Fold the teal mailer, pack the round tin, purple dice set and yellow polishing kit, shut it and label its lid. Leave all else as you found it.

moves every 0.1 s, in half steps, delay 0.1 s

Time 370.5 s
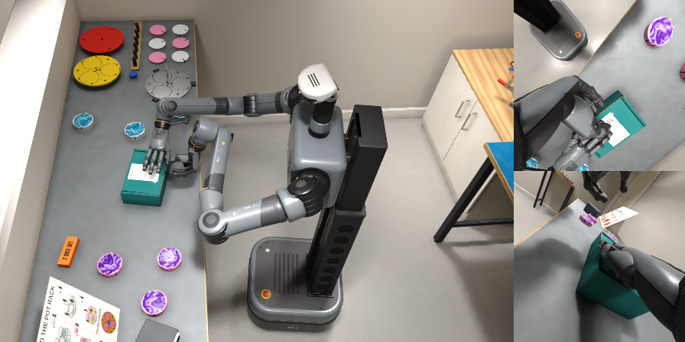C552 R426878556494596473483473405029t558603574i533643597m506654600r478644597e517842606 L445843521413550502451414513032t515480624i525432626m506433626r487460567e487812441

R505460514r500497504 L495454445t501509500i501486499m500486499e509452447
R508434529i500502498m500495505r500499501 L496446437e516462442
R515416541i500502497m500502497r500502497 L498444440e517448446
R518414552i500502497m500505494r500503496 L496446439m500498500e521446445
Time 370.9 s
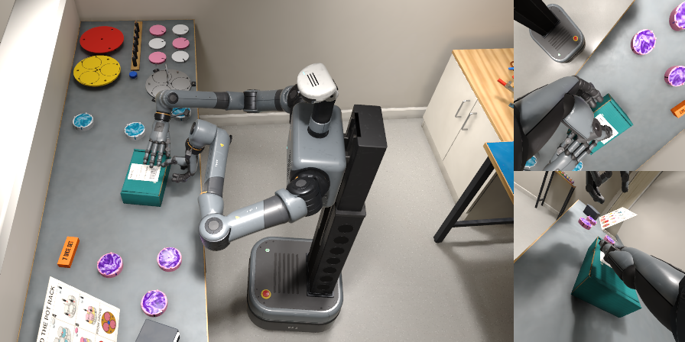C552 R428868561495597476483475405025t558603574i533643597m506647608r478641601e517839609 L444833509413550502451414512053t517488624i527418624m506419625r487460567e489803432

R520420562m500505494 L496454450
R522428571i500501498m500503497 L498476473
R526436578
R526440580i500502497e519466540
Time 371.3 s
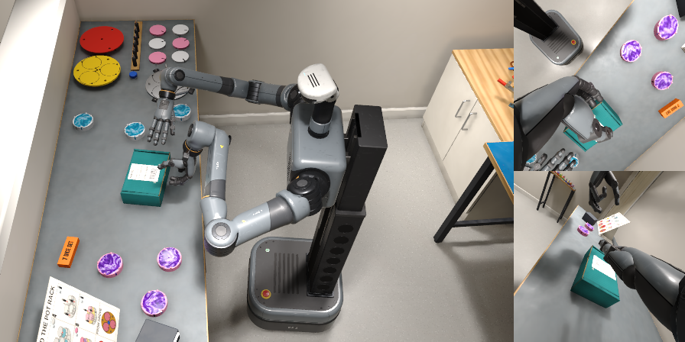C552 R432851575495597476482476405027t558603574i533641599m506653601r478644597e520833617 L444826501413550502451414512055t516489624i527418624m506418625r487460567e493796423

R523450569i500502497
R512472536
hold
R499500498
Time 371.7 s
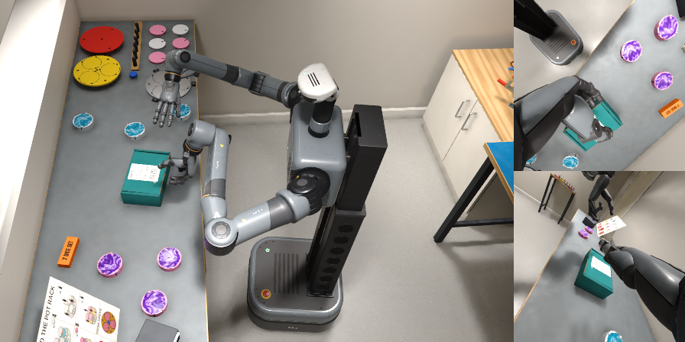C552 R436842586495597476482475405027t558603574i533640600m506653601r478644597e523828623 L444826501413550502451414513055t516489624i527418624m506418625r487460567e493796423

hold
hold
hold
L502498500
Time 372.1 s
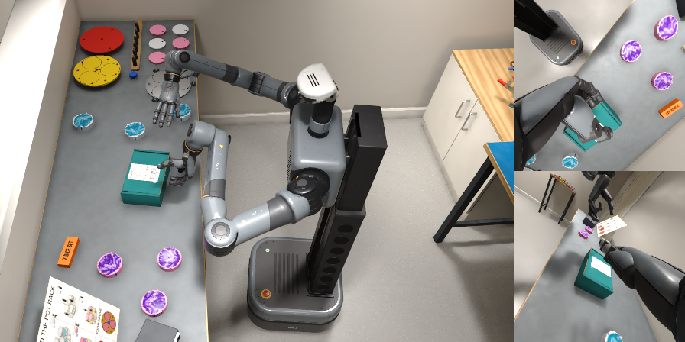C552 R436842586496597476482476405027t558603574i533640600m506653601r478644597e523828623 L444826501413550502451414512055t516489624i527418624m506418625r487460567e493796423

L502498500
hold
hold
hold
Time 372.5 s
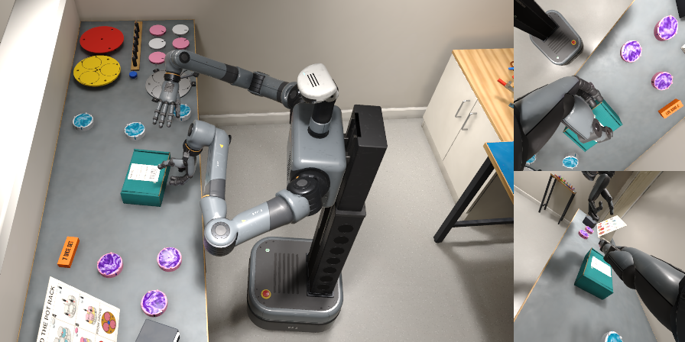C552 R436842586496597476482476405027t558603574i533640600m506653601r478644597e523828623 L444826501413550502451414512055t516489624i527418624m506418625r487460567e493796423

hold
hold
hold
hold
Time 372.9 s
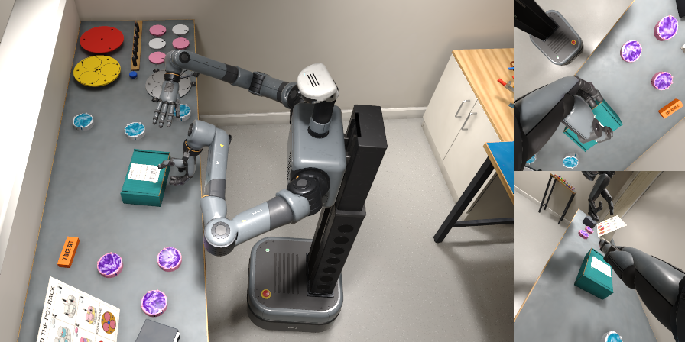C552 R436842586496597476482476405027t558603574i533640600m506653601r478644597e523828623 L444826501413550502451414512055t516489624i527418624m506418625r487460567e493796423

hold
hold
hold
hold
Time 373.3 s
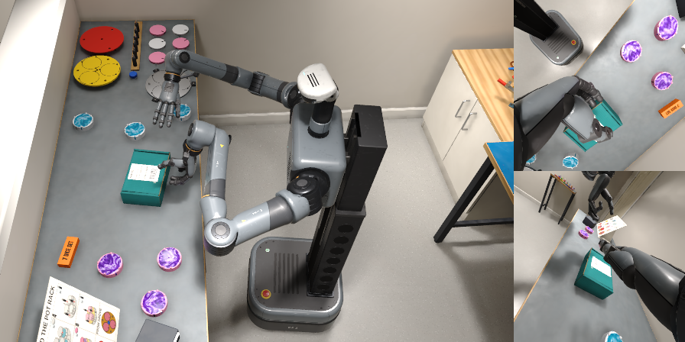C552 R436842586496597476482476405027t558603574i533640600m506653601r478644597e523828623 L444826501413550502451414512055t516489624i527418624m506418625r487460567e493796423

done
